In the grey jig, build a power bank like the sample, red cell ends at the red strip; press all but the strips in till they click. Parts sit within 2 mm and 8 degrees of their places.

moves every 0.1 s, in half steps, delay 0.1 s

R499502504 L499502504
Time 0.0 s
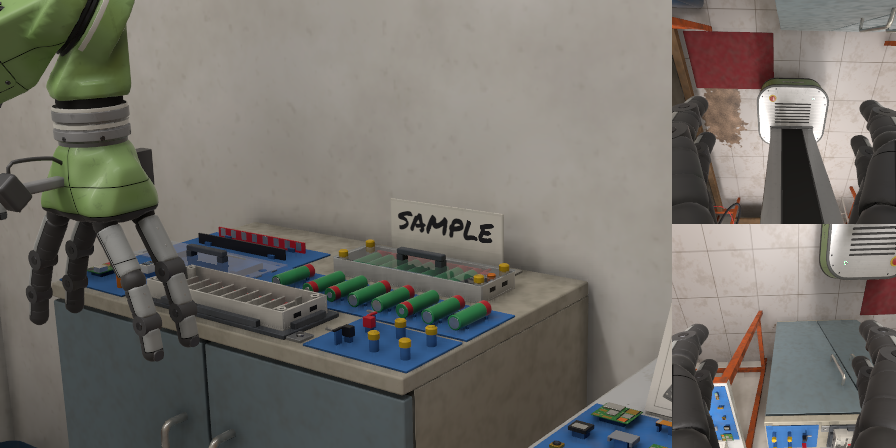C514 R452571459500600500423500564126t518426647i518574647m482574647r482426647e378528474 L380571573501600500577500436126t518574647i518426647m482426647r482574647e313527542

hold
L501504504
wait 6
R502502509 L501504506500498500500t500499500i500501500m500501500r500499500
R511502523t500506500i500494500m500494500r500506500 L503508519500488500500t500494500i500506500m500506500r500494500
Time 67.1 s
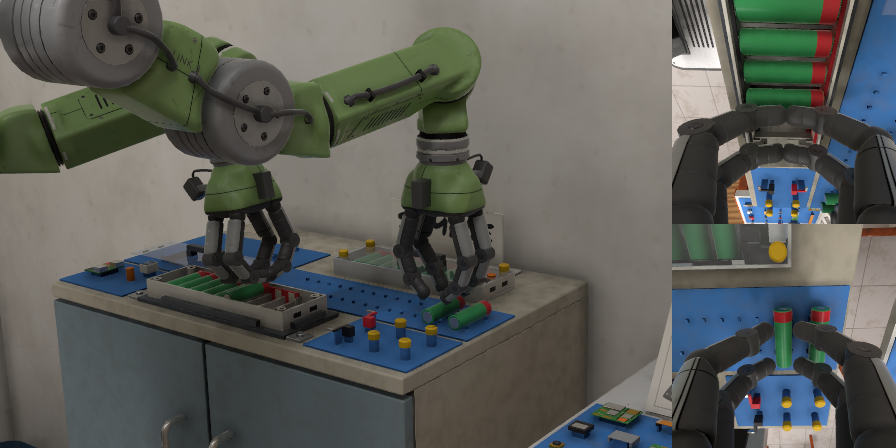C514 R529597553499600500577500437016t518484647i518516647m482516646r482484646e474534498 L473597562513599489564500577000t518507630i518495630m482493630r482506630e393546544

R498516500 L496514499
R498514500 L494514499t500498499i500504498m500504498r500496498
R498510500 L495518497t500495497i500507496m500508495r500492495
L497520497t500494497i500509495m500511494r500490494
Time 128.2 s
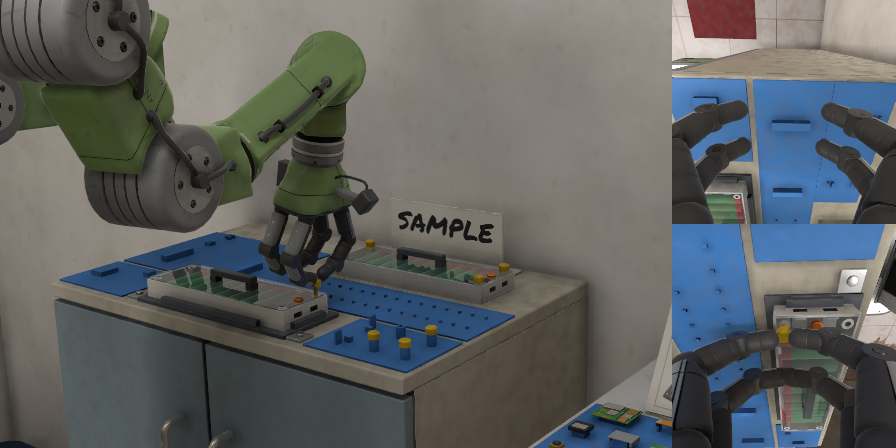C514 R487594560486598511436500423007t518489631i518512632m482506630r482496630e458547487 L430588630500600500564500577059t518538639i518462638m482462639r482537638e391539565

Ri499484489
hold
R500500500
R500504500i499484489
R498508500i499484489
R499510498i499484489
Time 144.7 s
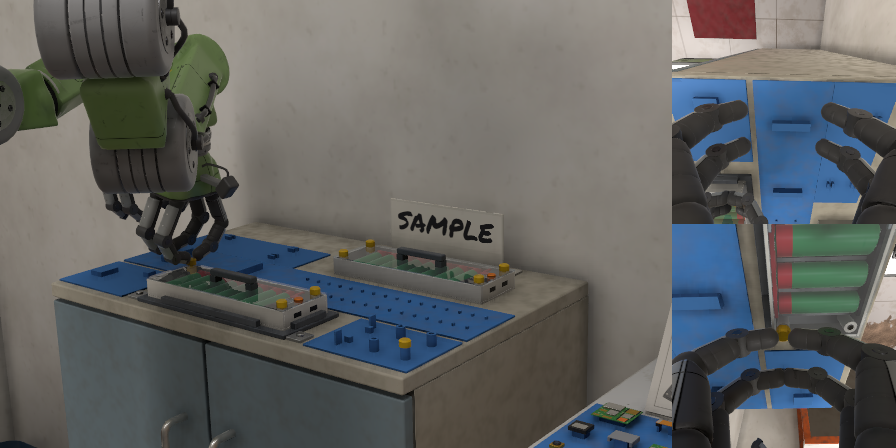C514 R445596595487598511436500423007t519489631i518511631m482506629r482494629e452544511 L430588630500600500564500577059t518538639i518462638m482462639r482537638e391539565

R499516496
R499518496
R499520494i499484492
hold
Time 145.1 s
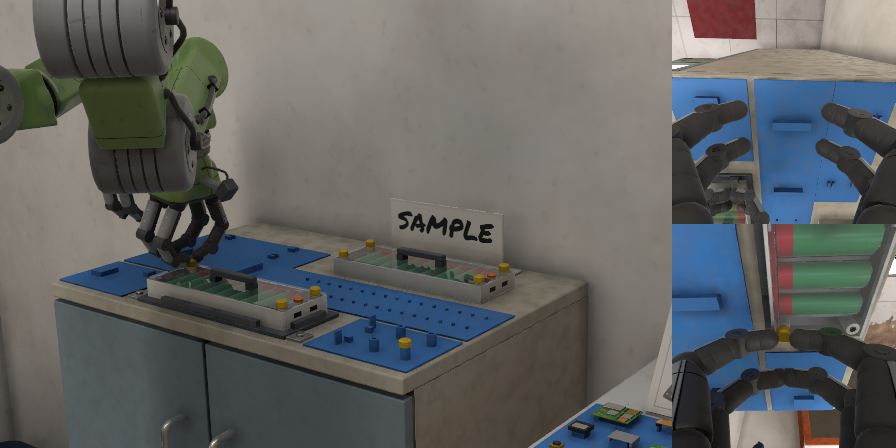C514 R445597595487598512436501423007t519489630i518512630m482506629r482494629e452544511 L430588630500600500564500577059t518538639i518462638m482462639r482537638e391539565

hold
R499510496t500505498i500491497m500494497r500506497
R499502496t500500501i500499500m500499500r500501500
R501498496t500499500i500501500m500501500r500499500
R501492496t500498500i500502500m500502500r500498500
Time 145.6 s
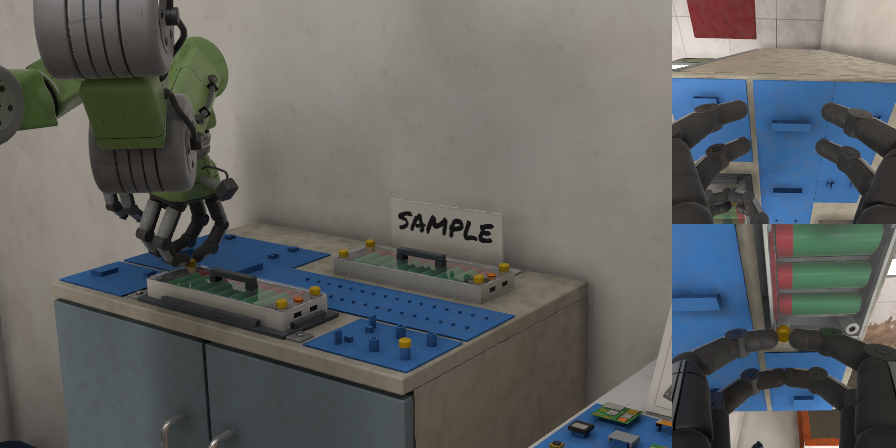C514 R445597595487599511436500423008t519489630i518512630m482506630r482493630e452544511 L430589630500600500564500577059t518538639i518462638m482462639r482537638e391539565

R501472496t500497500i500503500m500502500r500498500
R507456489t500497500i500503500m500507500r500494500
R535466459i500501500r500494500
R563482429t499499500m500506500
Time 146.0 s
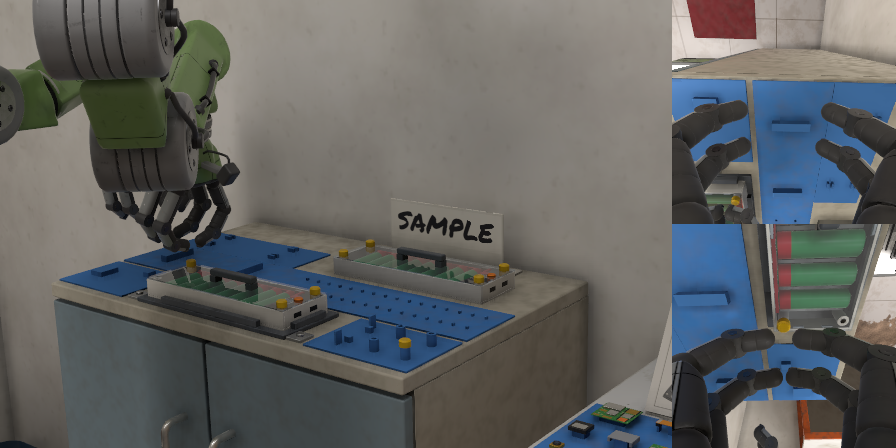C514 R447591593487598512436501423014t519486630i518515630m482510630r482490630e453543510 L430588631500600500564500577059t518538639i518462638m482462639r482537638e391539565

R580494410m500503501r500497501
R585500404
R588502402
R587500404
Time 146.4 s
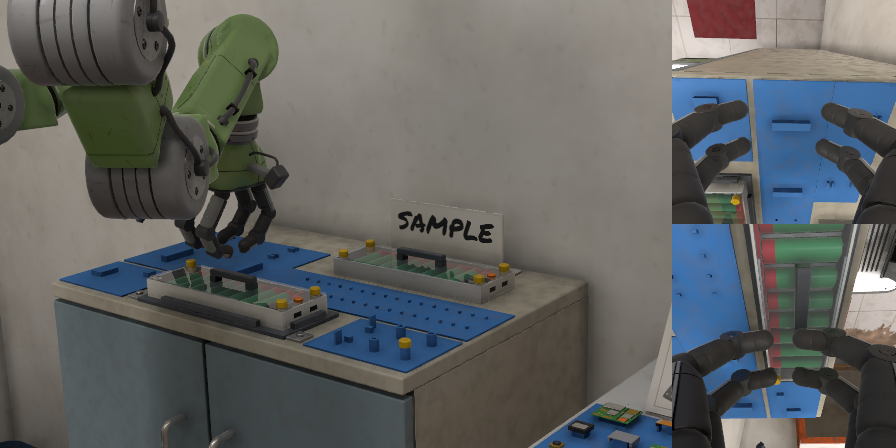C514 R465590574486598512436501423014t518485630i518515630m482515631r482486630e456547495 L430588630500600500564500577059t518538639i518462638m482462639r482537638e391539565

R585500405
R585502404
R587502404
R587500404
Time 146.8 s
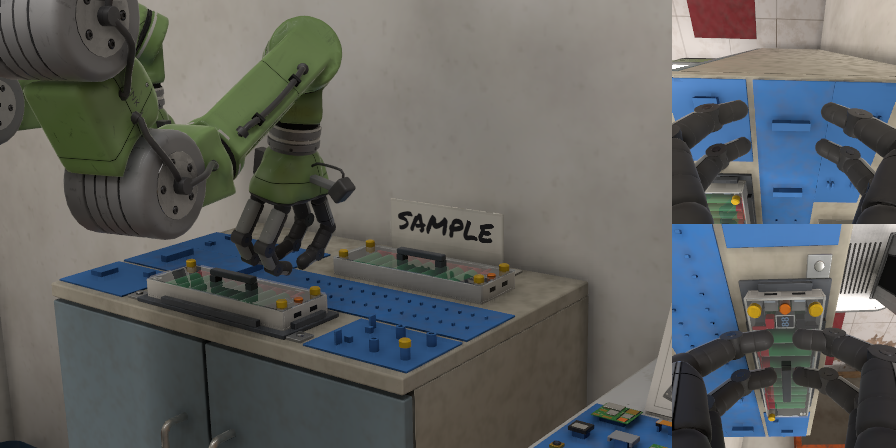C514 R484590553486598512436501423014t518485630i518515630m482515631r482486631e455547482 L430588630500600500564500577059t518538639i518462638m482462639r482537638e391539565

R585500404
R585502404
R582504409
R574508417
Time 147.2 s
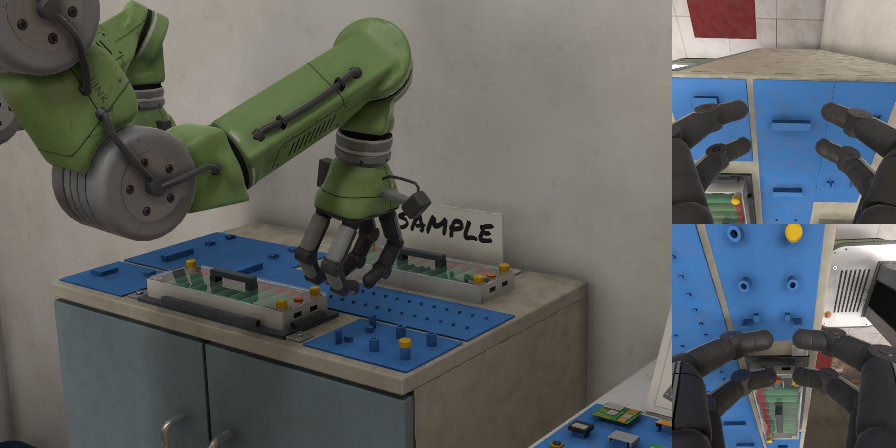C514 R503590533486598512436501423014t518485630i518515630m482515631r482486631e453545477 L430588630500600500564500577059t518538639i518462638m482462639r482537638e391539565

R549522444
R523532473
R509522490
hold
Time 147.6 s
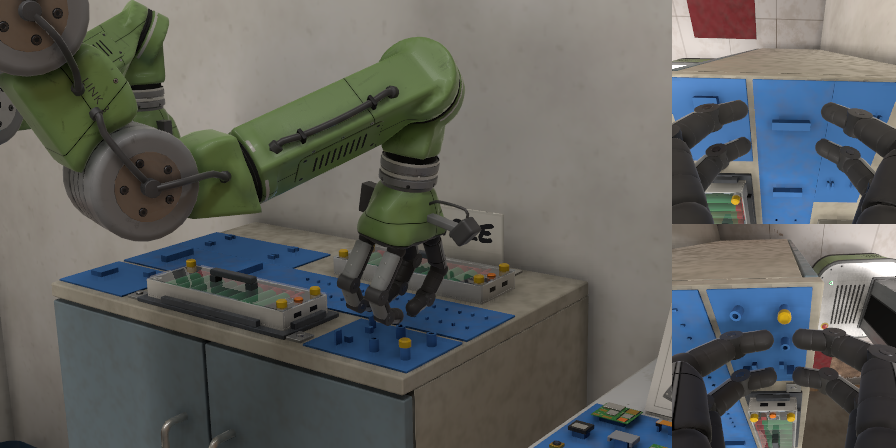C514 R512595523486598512436500423014t518485630i518515630m482515631r482486631e455545477 L430588630500600500564500577059t518538639i518462638m482462639r482537638e391539565

R499500498
R499500498
R499502498
R499508498
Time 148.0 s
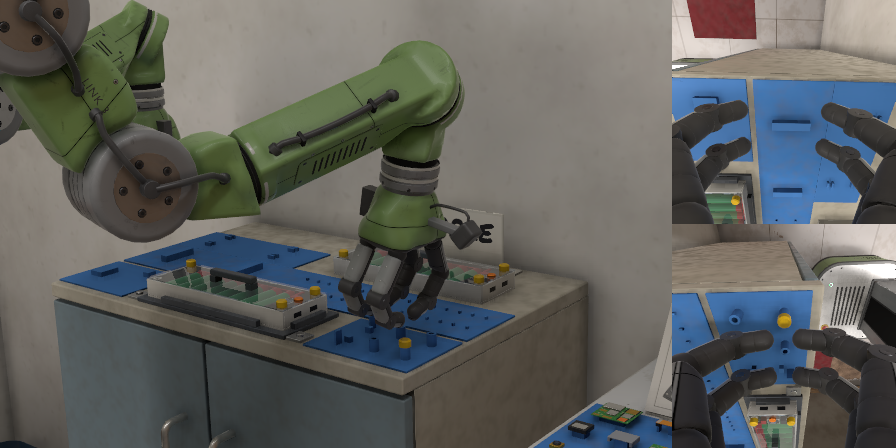C514 R512595523486598511436500423014t518485630i518515630m482515631r482486631e455546477 L430588630500600500564500577059t518538639i518462638m482462639r482537638e391539565

R499516498
R499518498
R499518498
R499514498
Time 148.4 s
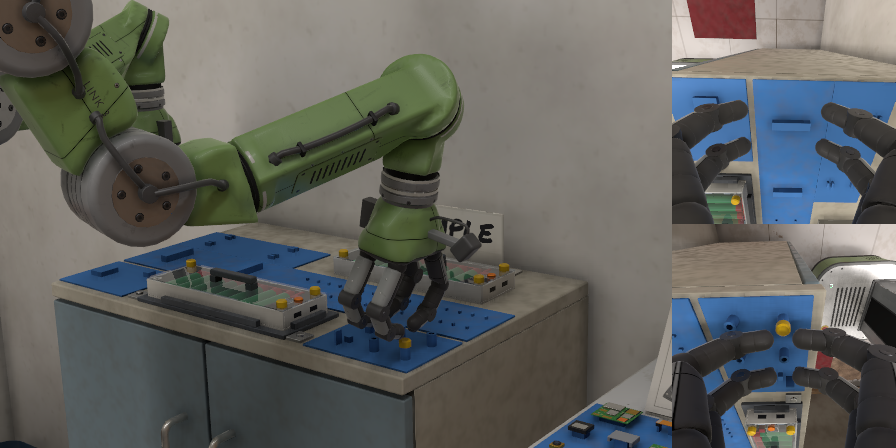C514 R512599523486598511436500423014t518485630i518515630m482515631r482486631e454546477 L430588630500600500564500577059t518538639i518462638m482462639r482537638e391539565

R498510500
hold
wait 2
Rt500506500i500495500m500495500r500505500
hold
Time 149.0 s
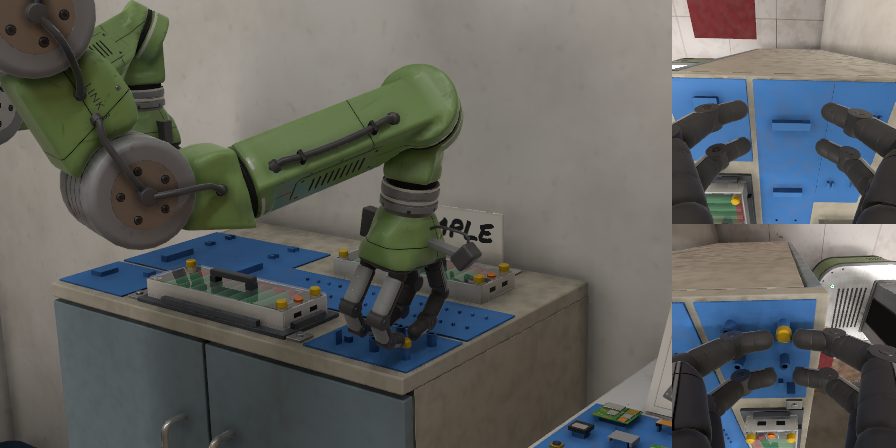C514 R512600523487598511436500423014t518485630i518515630m482515631r482486631e454547477 L430588630500600500564500577059t518538639i518462638m482462639r482537638e391539565

Rm500495500r500505500
Rt500499500i500499500m500495500r500505500
Rm500495500r500505500
Rm500495500r500505500
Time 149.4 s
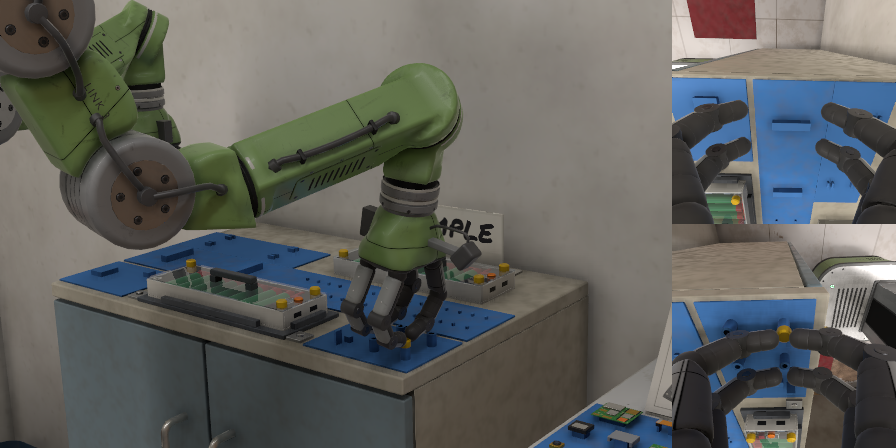C514 R512600523487598511436500423007t518489631i518512631m482509631r482491631e454547477 L430588630500600500564500577059t518538639i518462638m482462639r482537638e391539565

Rt500504498i500494497m500496497r500504497
Rt500508496i500488494m500491493r500509493
Rt500511494i500484491m500487490r500513490
Rr500512492
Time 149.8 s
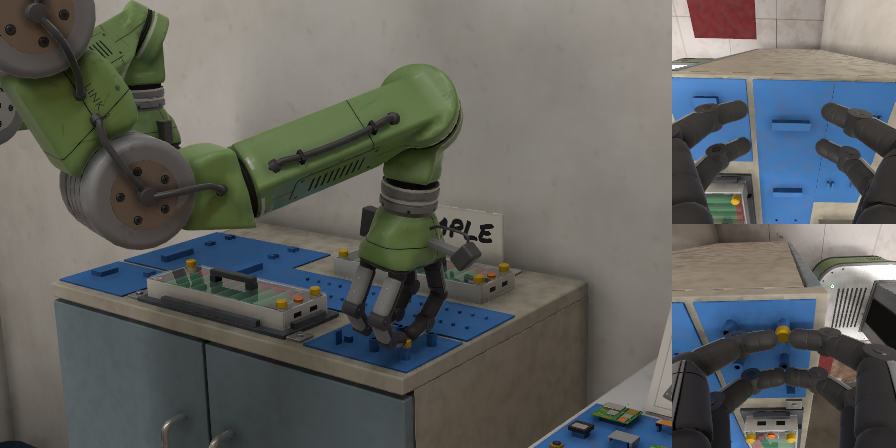C514 R512600523487598511436500423007t518488631i518511631m482506630r482494630e454547477 L430588630500600500564500577059t518538639i518462638m482462639r482537638e391539565

R499496498i500484490
R499492498
R499478498
R498460500
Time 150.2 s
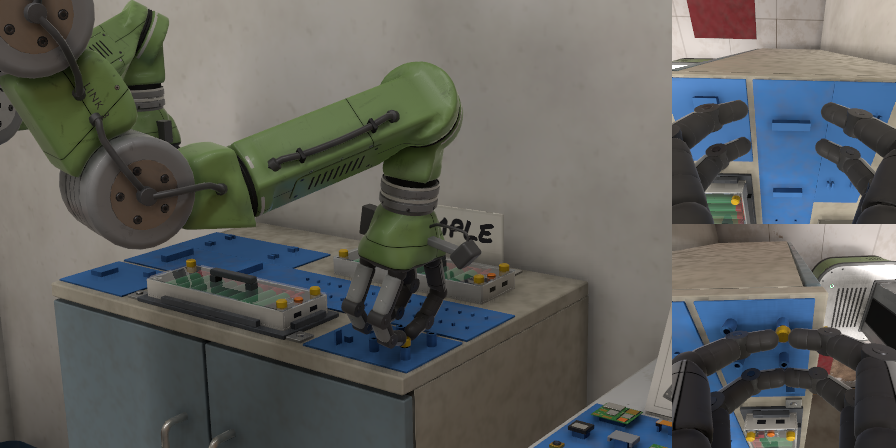C514 R512600523487598511436500423007t518489631i518511631m482506630r482494629e454547477 L430588630500600500564500577059t518538639i518462638m482462639r482537638e391539565

R483450512
R455452534
R428464557
R408482572
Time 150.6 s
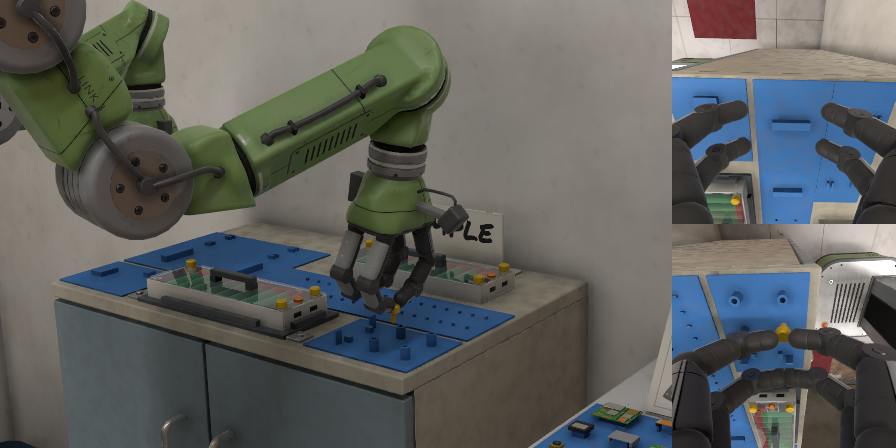C514 R507590526487599511436501423007t518489631i518511631m482506630r482494629e453545477 L430588630500600500564500577059t518538639i518462638m482462639r482537638e391539565

R400496579
R398500580
R398500580
R398500580
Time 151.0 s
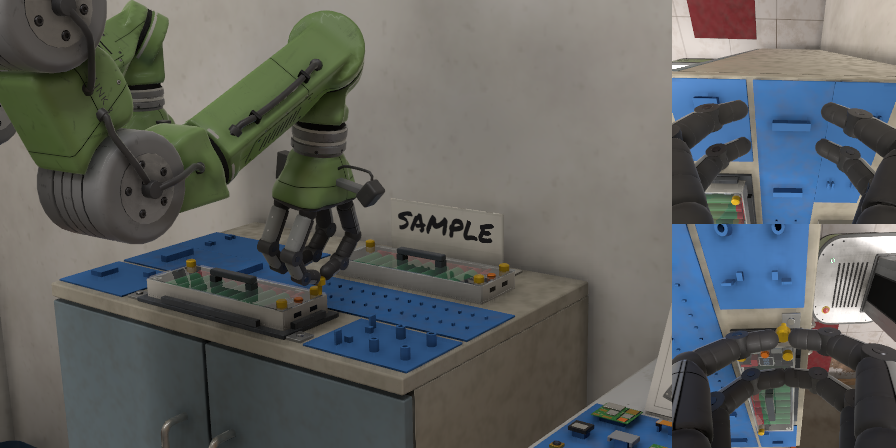C514 R486588543488599510436500423007t518489631i518511631m482506630r482494629e452546475 L430588630500600500564500577059t518538639i518462638m482462639r482537638e391539565

R398500580
R398498582
R398498582
R398498580
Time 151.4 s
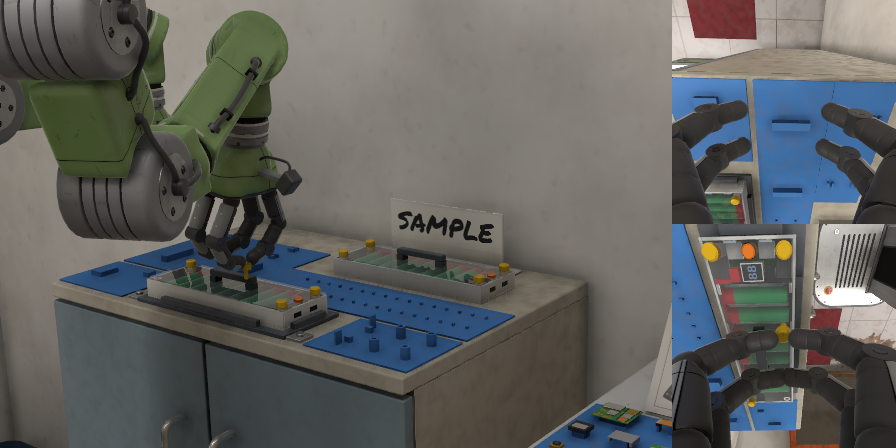C514 R464588561488599510436500423007t518489631i518511631m482506630r482494629e453548482 L430588630500600500564500577059t518538639i518462638m482462639r482537638e391539565

R400500579
R405500576
R424506560
R454520536
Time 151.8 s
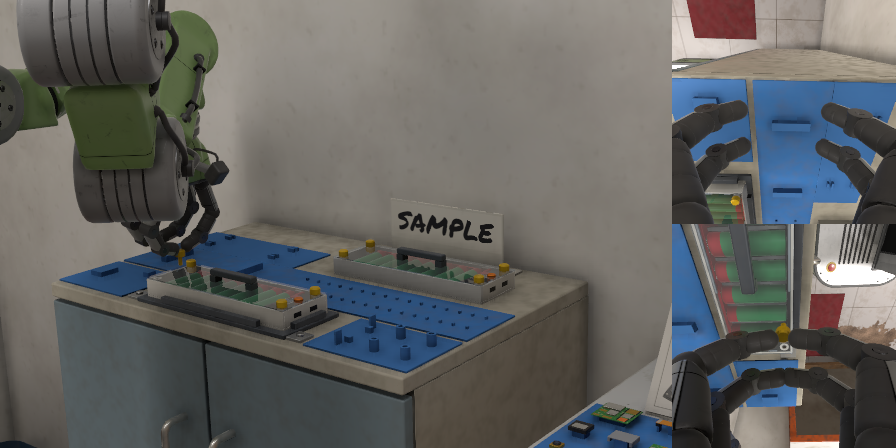C514 R443588578487599510436500423007t518489631i518511631m482506630r482494629e451547497 L430588630500600500564500577059t518538639i518462638m482462639r482537638e391539565

R480522516
R493512502
hold
hold
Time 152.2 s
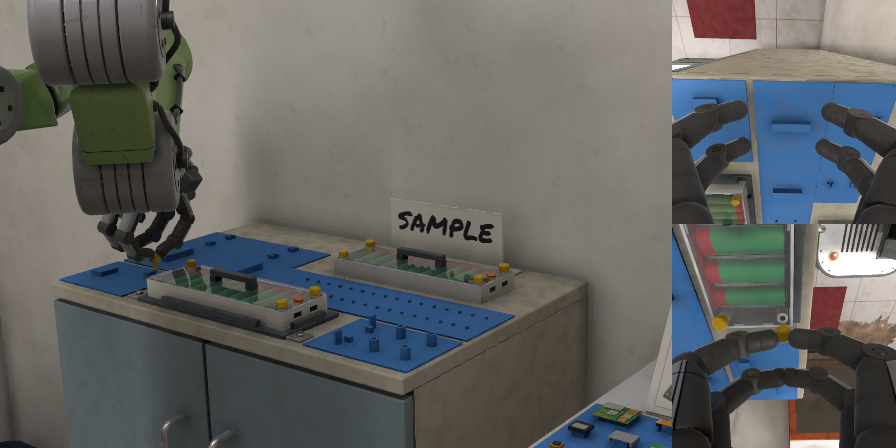C514 R436592583487599511436500423007t518489631i518511631m482506630r482494629e450547501 L430589631500600500564500577059t518538639i518462638m482462639r482537638e391539565

hold
R502502499
R502506499
R500506498
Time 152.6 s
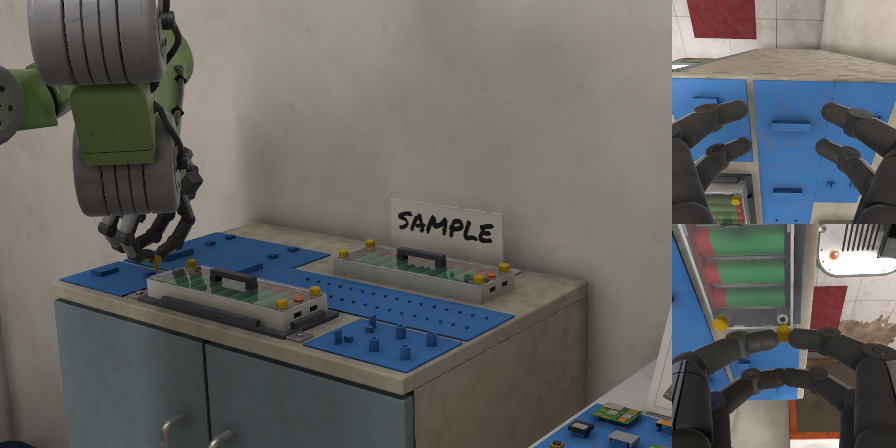C514 R436592583487598511436500423007t518489631i518511631m482506630r482494629e450547501 L430588630500600500564500577059t518538639i518462638m482462639r482537638e391539565

R500506498
R500506498
R500506498
hold
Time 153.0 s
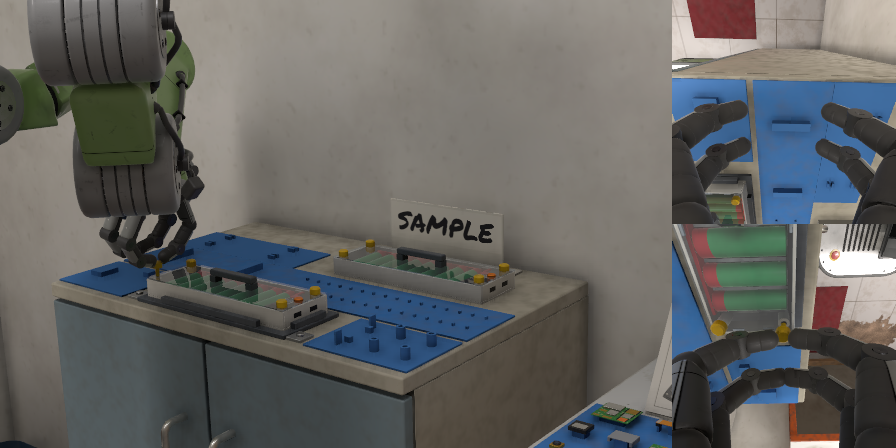C514 R436594583487598511436500423007t518489631i518511631m482506630r482494629e450547501 L430588630500600500564500577059t518538639i518462638m482462639r482537638e391539565

hold
hold
R499504496
R499508496
